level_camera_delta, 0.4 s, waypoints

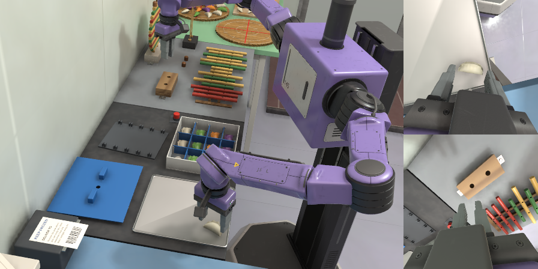R -61 764 1582, 0 100 0, 61 0 79, 18. L 109 882 871, 8 99 12, 82 0 -57, 57. Base. Camera 926, 5 57 82, 100 -9 0

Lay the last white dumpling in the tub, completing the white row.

R499500501 L503525500500501500500 B500500500
